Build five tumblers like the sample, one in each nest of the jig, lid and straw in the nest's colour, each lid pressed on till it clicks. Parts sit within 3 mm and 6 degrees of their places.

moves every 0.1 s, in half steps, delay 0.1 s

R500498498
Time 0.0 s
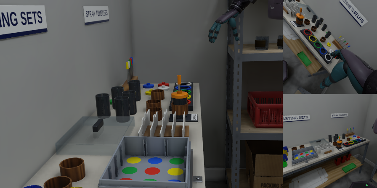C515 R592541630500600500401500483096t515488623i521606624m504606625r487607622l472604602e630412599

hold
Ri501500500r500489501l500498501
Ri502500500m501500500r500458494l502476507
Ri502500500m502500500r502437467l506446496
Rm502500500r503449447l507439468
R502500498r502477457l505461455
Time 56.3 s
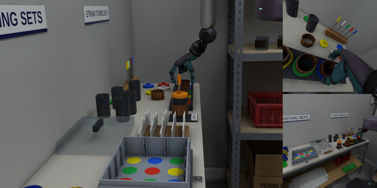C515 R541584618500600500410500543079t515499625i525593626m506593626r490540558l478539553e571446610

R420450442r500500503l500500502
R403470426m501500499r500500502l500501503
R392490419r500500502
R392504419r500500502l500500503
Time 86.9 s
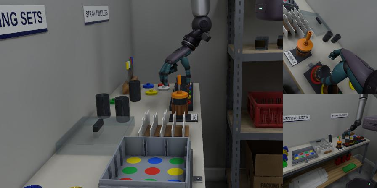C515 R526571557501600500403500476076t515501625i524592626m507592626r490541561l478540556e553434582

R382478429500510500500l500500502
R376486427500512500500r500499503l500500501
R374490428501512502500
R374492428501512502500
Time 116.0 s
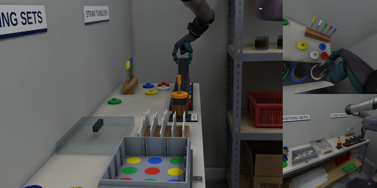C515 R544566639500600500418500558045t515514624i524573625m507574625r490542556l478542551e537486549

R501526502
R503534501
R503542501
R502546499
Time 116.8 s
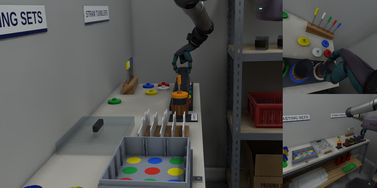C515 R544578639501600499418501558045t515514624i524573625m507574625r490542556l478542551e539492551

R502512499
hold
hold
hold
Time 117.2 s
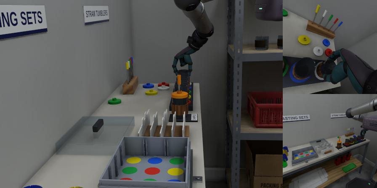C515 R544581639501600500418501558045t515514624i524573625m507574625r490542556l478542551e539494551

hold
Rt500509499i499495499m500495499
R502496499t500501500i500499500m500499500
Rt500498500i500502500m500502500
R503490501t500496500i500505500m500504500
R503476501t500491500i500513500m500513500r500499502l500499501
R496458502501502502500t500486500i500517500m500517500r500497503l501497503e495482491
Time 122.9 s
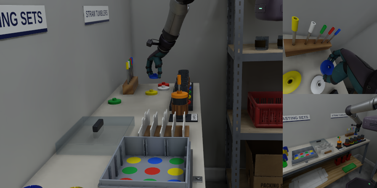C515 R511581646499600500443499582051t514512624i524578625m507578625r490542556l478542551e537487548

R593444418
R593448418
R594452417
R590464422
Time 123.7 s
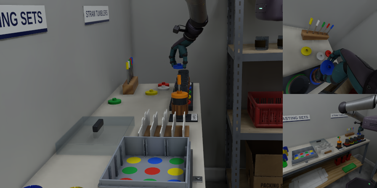C515 R539567621499600500443499582051t514512624i524578625m507578625r490542556l478542551e540482521

Rt502515499r500501500
hold
hold
R503500501
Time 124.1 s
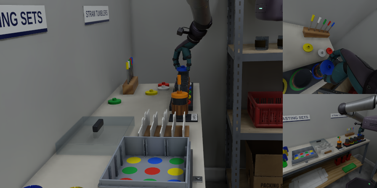C515 R541570619499600500443500582051t515511624i524578625m507578625r490543556l478542551e541484519

hold
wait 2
R499506498505500493500
R496512497508500485500
R493516495511500478500
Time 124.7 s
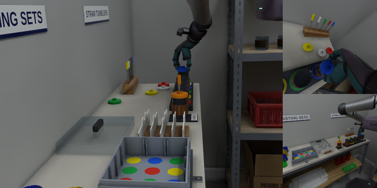C515 R541570619501600501443500582051t515511624i524578625m507578625r490543556l478542551e541484519

R494516497512500480500
R496514497510500486500
R500512500
R504508503
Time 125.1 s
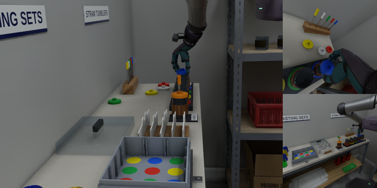C515 R540573618512599507443501582051t515511624i524578625m507578625r490543556l478542551e542484515

R507506505500500500500
R510504506495500507500
R510504506490500514500
R510506506486500521500
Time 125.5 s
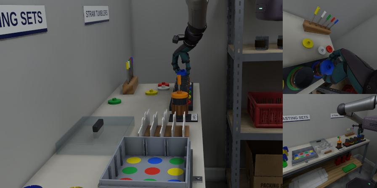C515 R541574618511599506443501582051t515512624i524578625m507578625r490543556l478542551e543485515

R507508505486500521500
R506508503489500517500
hold
hold
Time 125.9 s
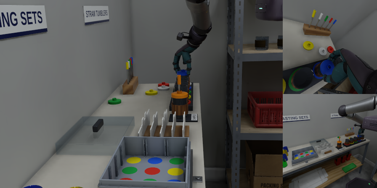C515 R542575619500600500443500582051t515511624i524577625m507577625r490543556l478542551e542488520

hold
hold
R502494499
R502484499
R502474499
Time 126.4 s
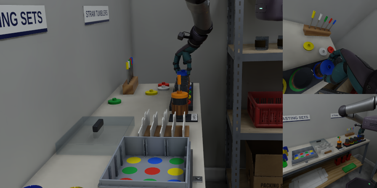C515 R542574619499600499443500582051t515511624i524577625m507577625r490543556l478542551e541489520

R502468499
R502474499
hold
R501494502
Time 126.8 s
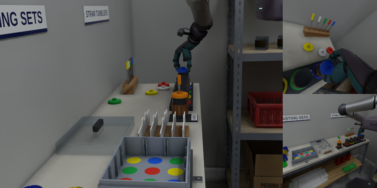C515 R542570619499600499443500582051t515511624i524577625m507577625r490543556l478542551e541485520

hold
hold
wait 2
R498506501503500492500
R494512501505500484500
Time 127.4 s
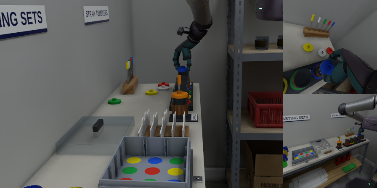C515 R541570619499600499443501582051t515511624i524577625m507577625r490543556l478542551e541485520

R491516500509500479500
R492516497512500480500
R496512497510500486500
R500510500
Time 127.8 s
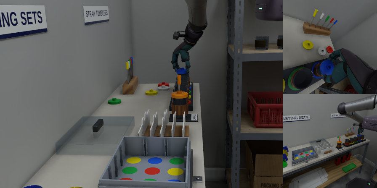C515 R540572619510599504444502582051t515511624i524577625m507577625r490543556l478542551e541484518

R506508503
R507506505500500500500
R510506506495500507500
R510506506490500514500
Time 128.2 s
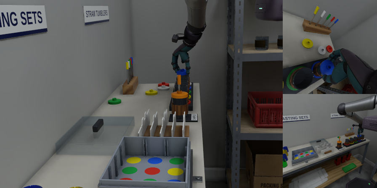C515 R541574619512599505444502583051t515511624i524577625m507577625r490543556l478542551e542485516

R510506506486500521500t500516498m500494499
R507508505486500521500
R505506504490498516500
hold
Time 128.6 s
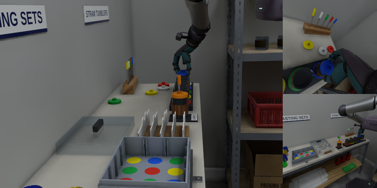C515 R542575619502600498443502582051t515511624i524577625m507578625r490543556l478542551e541487520

R503500501497500504500
hold
hold
hold
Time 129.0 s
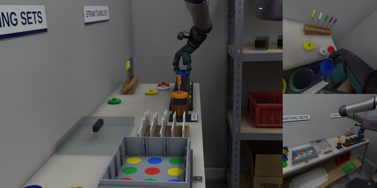C515 R542575619499600497443502582051t514512624i524578625m507578625r490543556l478542551e541488522

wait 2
R500504500t503526496i498487498m499488498
R500508500t504540490i497480496m499482495r500500501l500500501
R500512500t505542488i497479495m499480494
R503514501t505543487i498477495m499479494r499500500l501500500
R503518501l500500499
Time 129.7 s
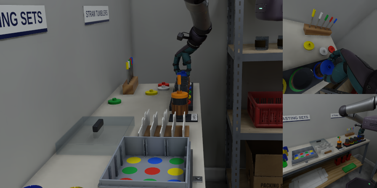C515 R541576619499600497443502582049t514512624i523577625m506577625r490543557l478542552e541489522

R502520499
R502522499m500480494
hold
hold
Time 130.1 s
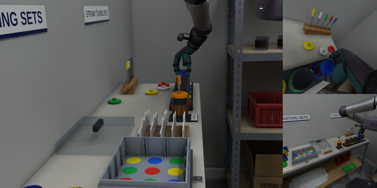C515 R541577620499600497443502582049t514512624i524576625m506576625r489543556l478542551e541489523

hold
R502512499
R502506499
R502502499
R502500499
hold
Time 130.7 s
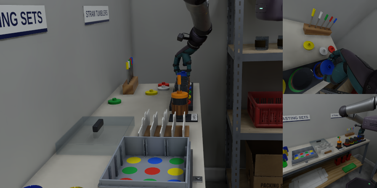C515 R541576620499600497443502582049t515512624i524576625m506576625r489543556l478542551e541489523

hold
R502502499t504544487i498478495m499479493
hold
hold
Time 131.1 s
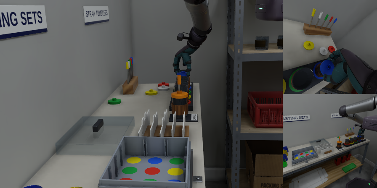C515 R541576620499600497443502582049t515512624i524576625m506576625r489543556l478542551e541489523

Rt502523496i498489498m500489497
R502500499t501500500i499500500m501500500
R502498499t500498500i500502500m500502500
R502494499t500496500i500504500m500504500
R503478501500498500500t500492500i500510500m500510500r500500502l500500501
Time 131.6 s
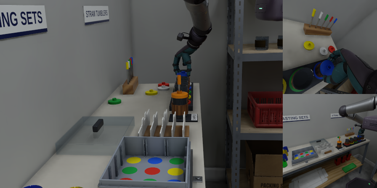C515 R541576619499600497443502582054t514509624i524578625m506578626r489543556l478542551e541489522

R498458505t501488500i500516500m500516500r500499504l500500503e496476500
R476438524500494500500t501493500i500511500m500512500l501499504e489462510
R451434544501490502500t500498500m500505500r501497504l501498506
R425462564503486501500t500502500i499500500r501498504
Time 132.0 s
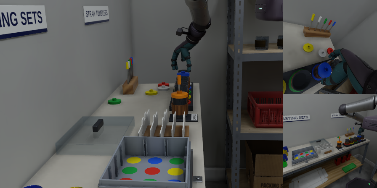C515 R539570621500600497442502581078t515499624i524593625m506593626r489542560l478541554e540486522

R410502578503484501500l500500502
R412550578504484498500r500500502l501500502
R422582567504484500500r500500502
R445602547503486501500
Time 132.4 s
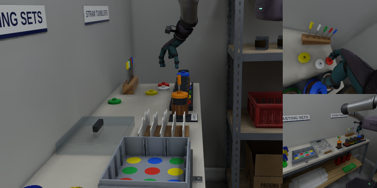C515 R526570633500600498435502576077t515501624i523592625m506592626r490540564l479540558e538484532

R466604529503488501500r500500502l500499501
R484588513503492501500e517570527
R494566505
R500540500
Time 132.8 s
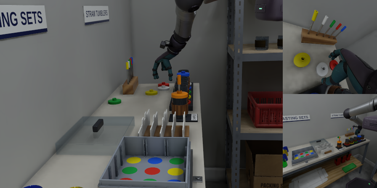C515 R519586638500600499430501571076t515501624i523592625m506592626r490540566l479539560e539495541

hold
hold
hold
hold
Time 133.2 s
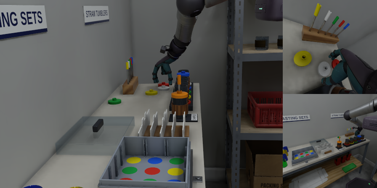C515 R519589638500600500430500571076t515501624i523592625m506592626r490540566l479539560e541499542

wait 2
R503506501t500505500i500495500m500495500
R503514501
R503524501t500505500i500495500m500495500
R503530501t500505500i500495500m500495500
R502530499t500505500i500495500m500495500
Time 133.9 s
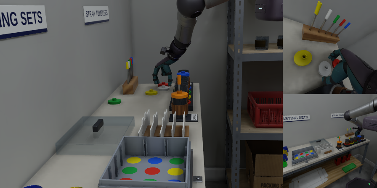C515 R519591638500600500430500571067t515505624i523588625m506588626r490540566l479539560e541500542

R502526499t500505500i500495500m500495500
R502520499t500504500i500495500m500495500
R500514500t500504500i500495500m500494500
R500506500t500504500i500495500m500494500
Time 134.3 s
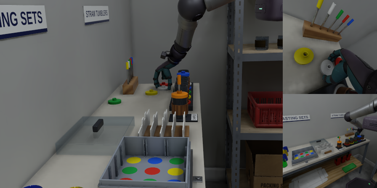C515 R520596638500600500430500571055t515511624i523581625m506581626r490540566l479539560e542503543

Rt500499500i500501500
Rt500503500i500499500m500498500
Rt501510500i500496500m500496499r500501498l500501498
Rt501516498i500493499m500494498r500500497l501500497
Rt501516498l501501497
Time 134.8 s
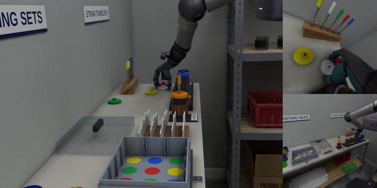C515 R519596638500600500430500571052t515511625i524579626m506579625r490540565l478539559e542504543

R502504499t501516498i499492499m500492498r500500497l501501497
Rr500500497
Rr500500497l500500498
Rr500500497l500500498
hold
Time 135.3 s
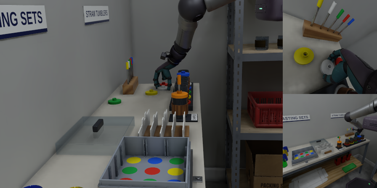C515 R519596638500600500430500571051t515513624i524579625m506578625r491540560l479540554e542503543

Rr500501497l500501498
R502492499
R504474498
R507442501r499501499l500501498
R513406500
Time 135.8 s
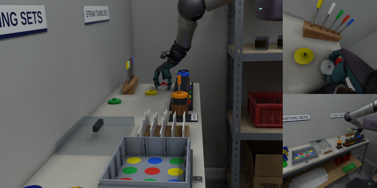C515 R519595638500600500430500571051t515513624i524579625m506578625r491541557l479541552e542503543

R528384501e482438478
R547376503r500501499e484438481
R570386504
R593404506
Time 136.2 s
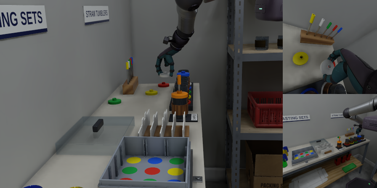C515 R524577638500600500430500571051t515513624i524579625m506578625r490542556l478542551e539494540

R604432505
R604464505
R583494504
R554516504e506528515
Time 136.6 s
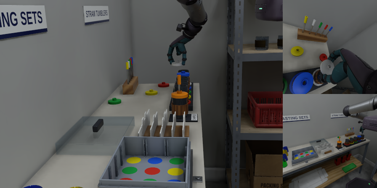C515 R539566639500600500430500571051t515513624i524579625m506578625r490542556l478542551e538489541

R528524501e506526512
hold
R504508500
hold
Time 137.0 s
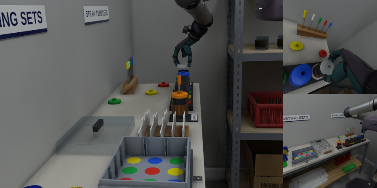C515 R544569639500600500430500571051t515513624i524579625m506578625r490542556l478542551e539492543

hold
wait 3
R498506496505498493500
R496512493510498486500
R494516489515500481500
